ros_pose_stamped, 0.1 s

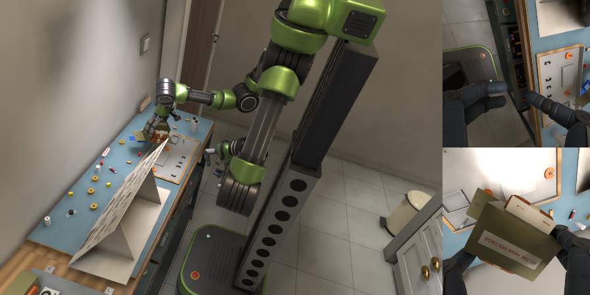R 513 -26 150, 22 12 -97, 19 97 16, 82, tips 0 -53 144, 12 46 148, -12 46 147. L 218 101 142, 34 0 -94, 90 -27 33, 25, tips 0 22 129, 12 -21 130, -12 -21 130. Base. Camera 135 1051 1021, 6 -78 -62, -95 -23 21
right_pose: {position: {x: 0.5126, y: -0.0259, z: 0.1499}, orientation: {x: 0.102, y: 0.987, z: 0.070, w: 0.106}}
right_gripper: {position: 0.0821}
right_thumb: {thumb_x: 0.0000, thumb_y: -0.0534, thumb_z: 0.1444}
right_index: {index_x: 0.0115, index_y: 0.0461, index_z: 0.1476}
right_middle: {middle_x: -0.0115, middle_y: 0.0456, middle_z: 0.1471}
left_pose: {position: {x: 0.2183, y: 0.1006, z: 0.1423}, orientation: {x: 0.786, y: 0.593, z: 0.139, w: 0.106}}
left_gripper: {position: 0.0251}
left_thumb: {thumb_x: 0.0000, thumb_y: 0.0216, thumb_z: 0.1291}
left_index: {index_x: 0.0115, index_y: -0.0207, index_z: 0.1305}
left_middle: {middle_x: -0.0115, middle_y: -0.0205, middle_z: 0.1305}
base: {forward: 0.0000, left: 0.0000, turn_left: 0.000}

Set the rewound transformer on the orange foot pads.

right_pose: {position: {x: 0.4921, y: -0.0052, z: 0.1575}, orientation: {x: -0.039, y: 0.996, z: 0.035, w: 0.069}}
right_gripper: {position: 0.0673}
right_thumb: {thumb_x: 0.0000, thumb_y: -0.0062, thumb_z: 0.1346}
right_index: {index_x: 0.0115, index_y: 0.0110, index_z: 0.1399}
right_middle: {middle_x: -0.0115, middle_y: 0.0108, middle_z: 0.1396}
left_pose: {position: {x: 0.2172, y: 0.1006, z: 0.1426}, orientation: {x: 0.786, y: 0.593, z: 0.139, w: 0.106}}
left_gripper: {position: 0.0253}
left_thumb: {thumb_x: 0.0000, thumb_y: 0.0218, thumb_z: 0.1286}
left_index: {index_x: 0.0115, index_y: -0.0208, index_z: 0.1304}
left_middle: {middle_x: -0.0115, middle_y: -0.0204, middle_z: 0.1309}
base: {forward: -0.0001, left: 0.0001, turn_left: 0.000}
